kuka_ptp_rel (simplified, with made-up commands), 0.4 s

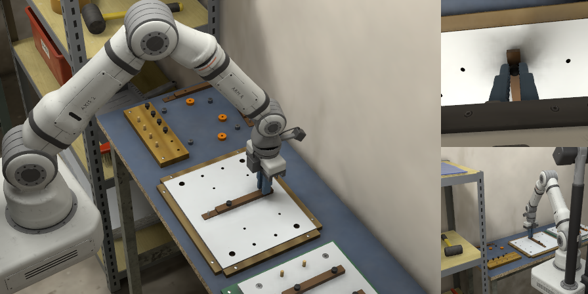R joints 20 40 103 0 37 -16, 563 -188 42, -1 0 -100, -8 -100 0, 12. Torso joints 544. Base. Camera -238 -1203 1344, 41 62 -67, 84 -55 0

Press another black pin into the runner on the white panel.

GRIP(35.8)
